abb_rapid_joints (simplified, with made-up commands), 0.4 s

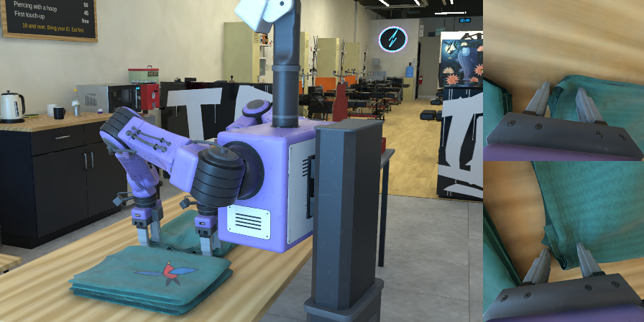R joints 105 27 58 128 61 83 65, 323 -88 817, 2 -14 -99, 17 -98 14, 51. L joints 108 -2 47 74 -36 -58 -98, 526 -51 817, 2 -14 -99, 17 -97 14, 51. Torso joints 709. Base. Camera -528 1086 1346, 53 -83 -18, -84 -54 0
T_ROB_R: MoveAbsJ [105.2,27.2,58.3,128.4,61.5,83.4,64.9], v10, fine, tool0;
T_ROB_R: g_MoveTo 51.3;
T_ROB_L: MoveAbsJ [107.6,-2.5,47.2,73.8,-36.3,-57.6,-98.2], v10, fine, tool0;
T_ROB_L: g_MoveTo 50.9;
Set_torso [708.8];
Set_base [0.0,0.0,0.0];

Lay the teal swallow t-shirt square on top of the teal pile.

T_ROB_R: MoveAbsJ [105.0,27.0,58.1,128.1,61.3,83.3,64.9], v10, fine, tool0;
T_ROB_R: g_MoveTo 42.0;
T_ROB_L: MoveAbsJ [107.2,-2.5,47.0,73.7,-36.5,-57.2,-98.3], v10, fine, tool0;
T_ROB_L: g_MoveTo 37.3;
